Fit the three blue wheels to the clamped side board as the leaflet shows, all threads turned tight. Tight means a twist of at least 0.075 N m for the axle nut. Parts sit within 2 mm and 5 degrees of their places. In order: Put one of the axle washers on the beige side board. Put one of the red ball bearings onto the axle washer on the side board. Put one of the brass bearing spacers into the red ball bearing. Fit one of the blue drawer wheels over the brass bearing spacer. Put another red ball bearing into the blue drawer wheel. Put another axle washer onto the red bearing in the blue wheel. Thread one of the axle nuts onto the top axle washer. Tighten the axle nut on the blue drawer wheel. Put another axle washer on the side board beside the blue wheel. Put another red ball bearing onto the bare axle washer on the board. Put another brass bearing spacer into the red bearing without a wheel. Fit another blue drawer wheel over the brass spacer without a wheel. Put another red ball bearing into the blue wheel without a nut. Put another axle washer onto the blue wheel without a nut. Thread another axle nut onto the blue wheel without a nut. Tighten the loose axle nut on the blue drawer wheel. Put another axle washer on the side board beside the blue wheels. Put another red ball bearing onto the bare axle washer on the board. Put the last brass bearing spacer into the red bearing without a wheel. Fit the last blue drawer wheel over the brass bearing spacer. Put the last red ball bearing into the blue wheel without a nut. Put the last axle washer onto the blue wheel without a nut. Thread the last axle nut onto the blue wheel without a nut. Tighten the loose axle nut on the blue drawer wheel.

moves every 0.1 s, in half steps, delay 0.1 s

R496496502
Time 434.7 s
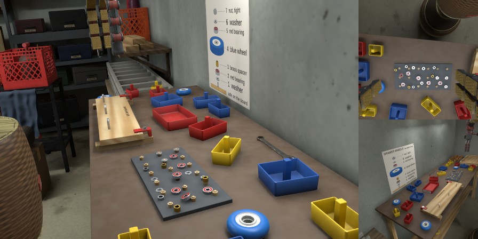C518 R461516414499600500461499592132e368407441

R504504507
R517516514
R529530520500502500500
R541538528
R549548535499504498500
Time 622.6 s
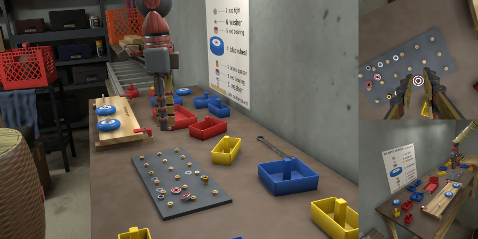C518 R481562445499600499508501600021e396431446

R438498594
R439498593
R439496593
R442496594503502501500
R441498592
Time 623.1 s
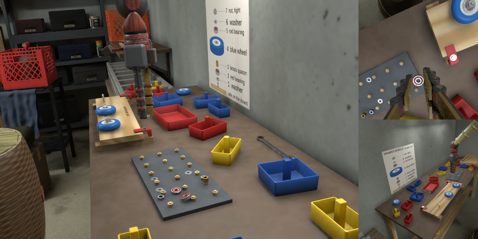C518 R465562470499600499508501600021e385427455

R441500592
R441498592
R439498593
R441498592
R441498592
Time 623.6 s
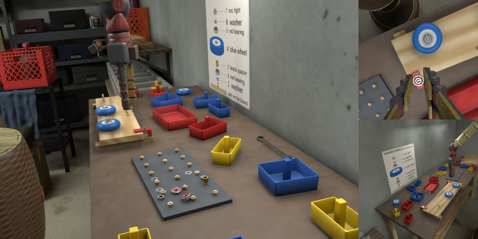C518 R450562495499600499509501600021e378425461

R441498592503502501500
R441498592
R441498592
R443498591
R443502591
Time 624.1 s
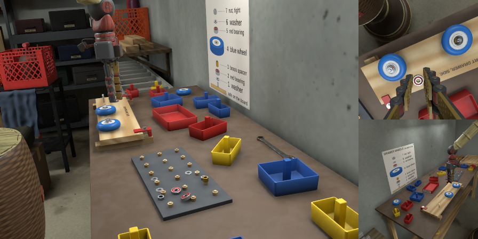C518 R435562520500600499510501600021e373425469

R444508588501500502500
R449516578
R460522563
R475528537
R488528516
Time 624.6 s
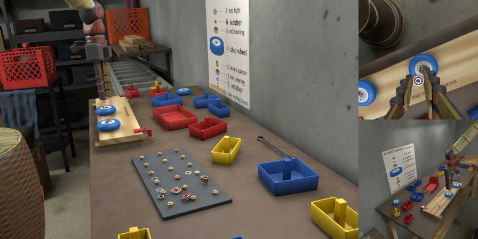C518 R421566542500600498510502600021e373428480

R496516502
hold
hold
hold
hold
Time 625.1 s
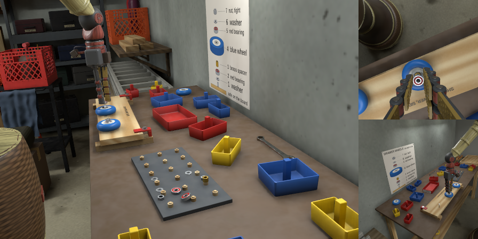C518 R420570545499600499510501600021e374430482

hold
R500498496
R502498495
hold
hold
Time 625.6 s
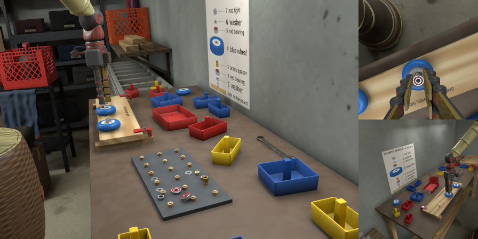C518 R420570544499600499510501600021e374430482

hold
R498498496
R498500496
hold
R499500498
R499502498
R498506496
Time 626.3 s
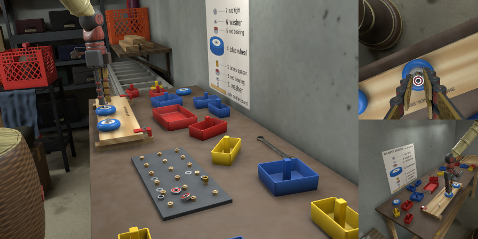C518 R420571544499600499510501600021e374430483

hold
R498500496
hold
hold
R498500496500502500510
R498500496500502500506
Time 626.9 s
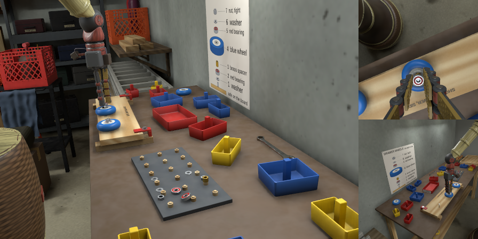C518 R420571544499600499510501599020e375430483

hold
hold
hold
hold
R498490496
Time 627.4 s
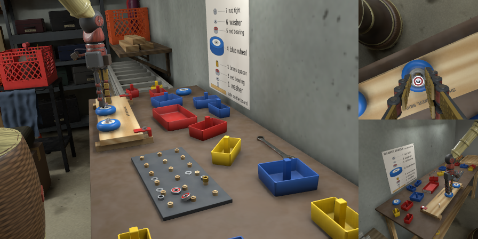C518 R420572544499600499511501599027e375431483

R498482496
R501480497
R505488497
hold
R504498498
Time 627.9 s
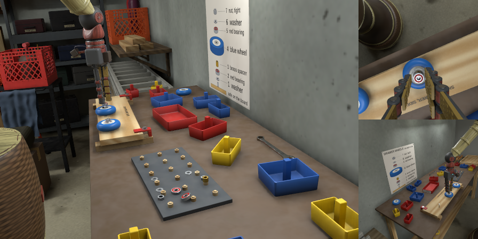C518 R421569544499600499511501599027e374430482

hold
R498496496500500500486
R498496496
hold
hold
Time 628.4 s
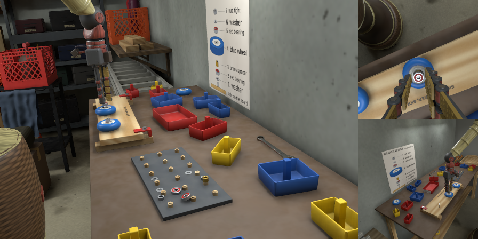C518 R421569544499600499511501599024e374430482

hold
hold
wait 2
R499508498
R499518498
R498524496
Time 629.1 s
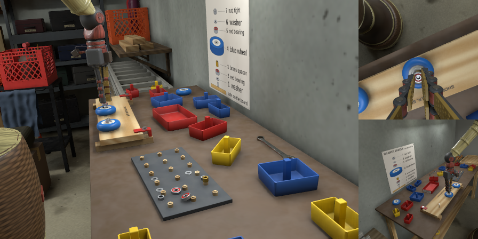C518 R421570544499600499511501599013e375430483

R498530496
R498538496
R498536496
R498528496
hold
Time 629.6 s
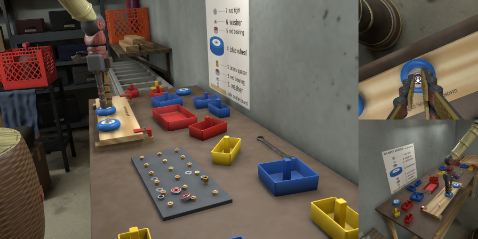C518 R421574544499600499511501599012e377432485

hold
R498502496
R501480493501500502494
R510452481505504502494
R522432461511508503487
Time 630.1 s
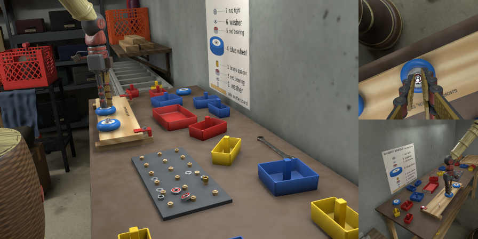C518 R422574544499600499511501599013e376432484

R538442436515510506500
R553464423514510508500
R562484418512510509500
R564492417511512508500
R561496416511512508500
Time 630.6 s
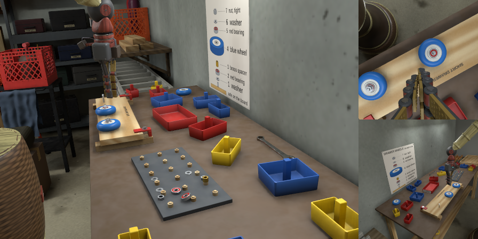C518 R433562528493599511519490598000e375426470

R558496415511512508500
R560496414511510508500
R560498414509510509500
R562498413509512509500
R563498415510512510500
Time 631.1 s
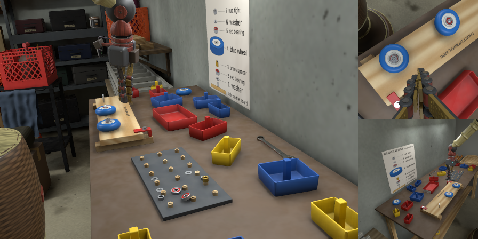C518 R449562506487596524531481593000e383427461

R561498416512510509500
R560498414510510510500
R560496414509510509500
R561496416509510509500
R559498417510510510500
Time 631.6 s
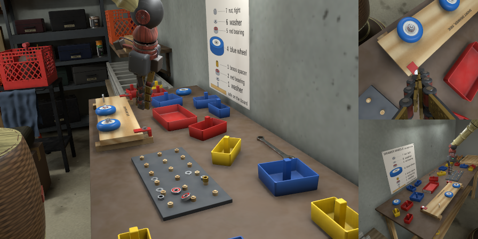C518 R465562484481591536542474587000e397432451

R559498417510510510500
R561498416509510511500
R559498417509510511500
R559498417509510513500
R559500417511510512500
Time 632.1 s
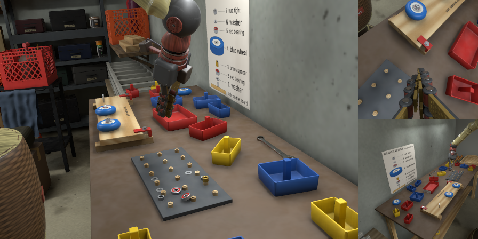C518 R482562461475585547553471580000e414442439

R559506420510510510500
R558516422509510511500
R552532428509508513500
R546550438509508513500
R530562459509508511500
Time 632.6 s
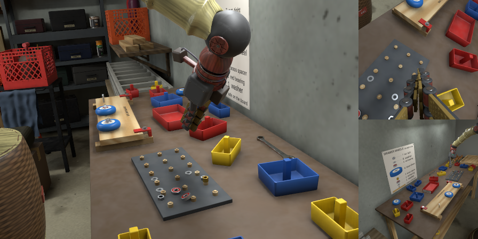C518 R498565439470576558563470572000e431460424

R514564481507506508500
R501550497503504505500
R496534502
R496514502500502500500
hold
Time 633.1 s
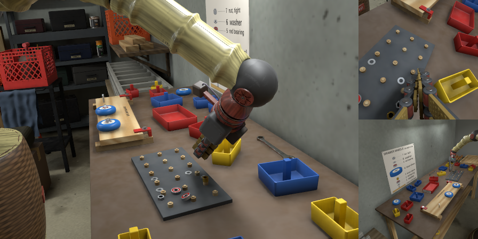C518 R503580433467570563568471567000e439475417

R498498501
hold
hold
hold
R495496503
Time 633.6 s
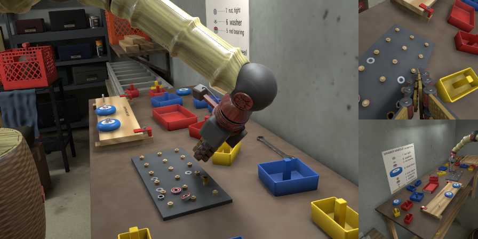C518 R503581433467570563569471567000e440476417

R494494506
hold
hold
hold
R489498497
R479498495
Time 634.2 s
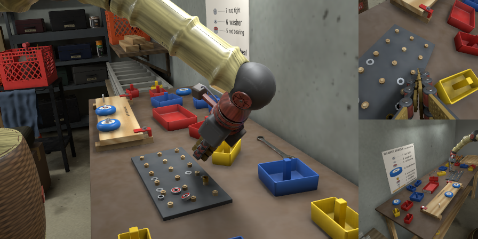C518 R502581434467570563569471567000e440476417

R469498494
R464500492
R462504493
R465506494
R475512496
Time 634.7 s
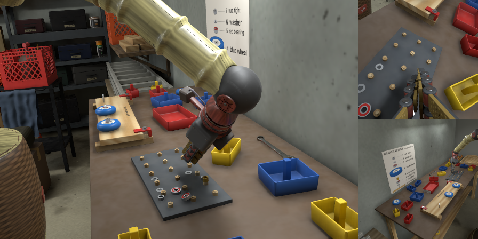C518 R495582432468570564569471567000e436472416

R489516497
R496516500
R497510499
R496502493
R496496484499500498500
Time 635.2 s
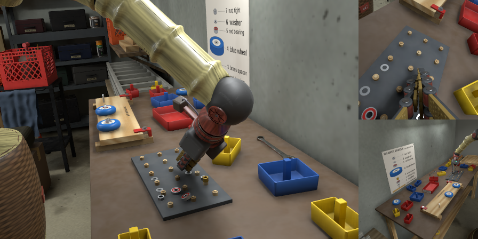C518 R492586431467570564569471567000e436473415

R496496477
R502496474
R504498475
R507496476
R505496477
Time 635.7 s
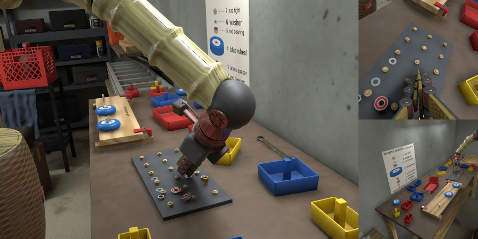C518 R493586425468570563568471567000e436474412

R505496477
R504498475
R504498475
R507498476
R508498477
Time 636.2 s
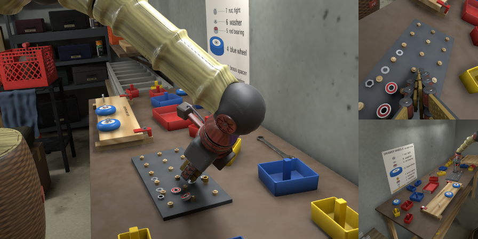C518 R495586418468570563568471567000e437478408

R508498477
R507498476
R507498476
R507498476
R507498476
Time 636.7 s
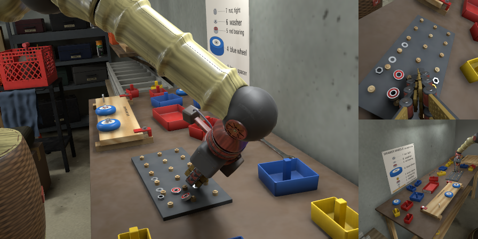C518 R497586411468570564568471567000e438482405

R505496477
R507496476
R507496476
R508496477
R512496480
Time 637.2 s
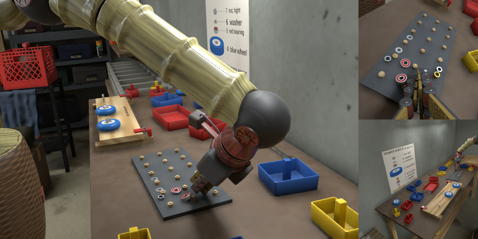C518 R500586404468570563568471567000e439486401

R517496486
R520498491
R523496496
R524496498
R523498501
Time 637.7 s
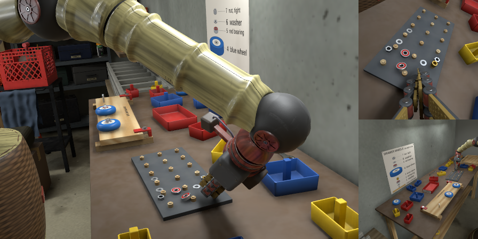C518 R506586400468570563568471567000e442493399

R523496504
R518496504
R514496501
R509496500
R507496501
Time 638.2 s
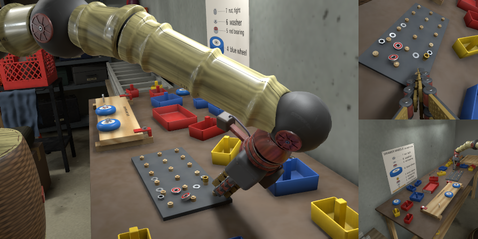C518 R512586400468570563568471567000e445501399

hold
hold
hold
R496492500
R496488500
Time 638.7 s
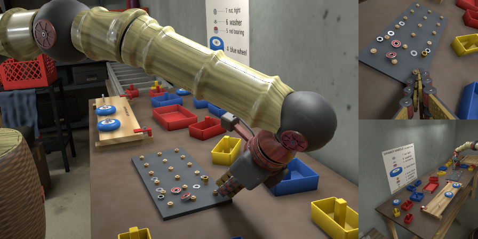C518 R513586400468570563568471567000e445502399

R496480502
R496476502497498499523
R499482503488492495500
R500492504476486490500
R500496504471482489500
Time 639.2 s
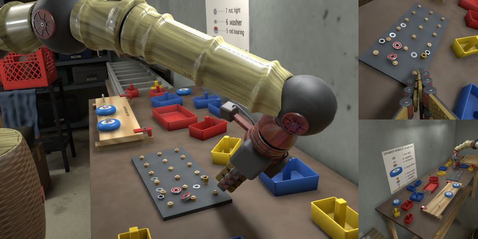C518 R514583400467575558565474571000e445499401

R500494504469480490500
R501494502470480491500
R501494502468480492500
R501498502469480494500
R500500504472480495500
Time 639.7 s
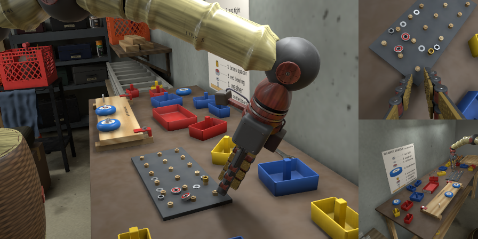C518 R514583401466589529549491586023e444485412

R499500503482486496500
R498498501
hold
hold
R492486511508508502477
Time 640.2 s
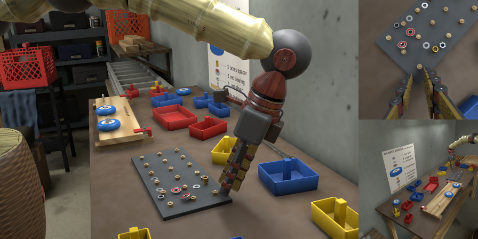C518 R515584400465592516542500591023e444481418

R488476520518514504500
R482476526524516503500
R478486530525518504500
R475492534526518506500
R478496535527518508500
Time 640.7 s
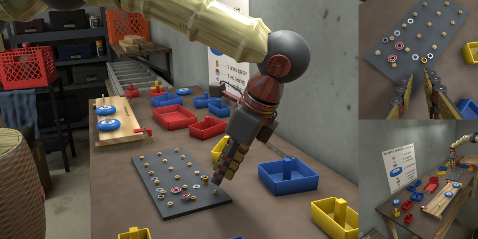C518 R512580407466587537554486583019e443480414

R480496534528518510500
R477498533528518510500
R480500529524514507500
R483500523519512506500
R490500515512506505500
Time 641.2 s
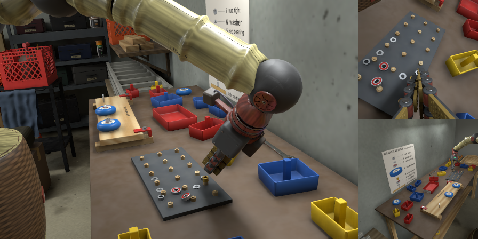C518 R507581415468573560567472569000e442483409

hold
hold
hold
R486496499
R477498496
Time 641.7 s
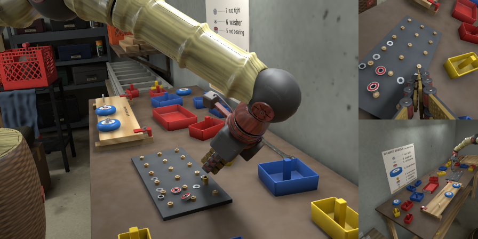C518 R507581416467570563568471567000e442484408

R469498494
R466500492
R461504492
R464508492
R476512497
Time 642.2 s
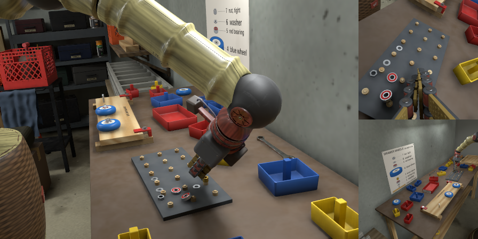C518 R498582414468570563568471567000e438479407

R488516500
R496514500
R497510499
R501502493
R503496485
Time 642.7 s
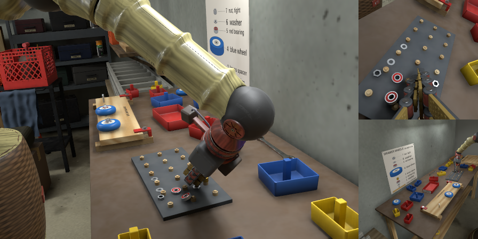C518 R496586414467570563568471567000e438480406

R504498477
R505498477
R505498477
R507498476
R509498475
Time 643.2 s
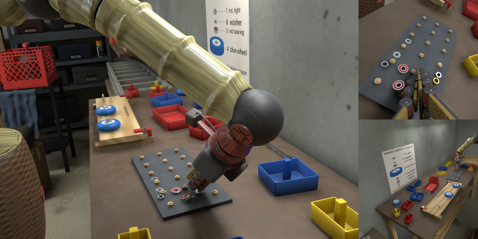C518 R498586407467570563568471567000e439484403

R508496477
R510498481
R514498481
R519498485
R520498491
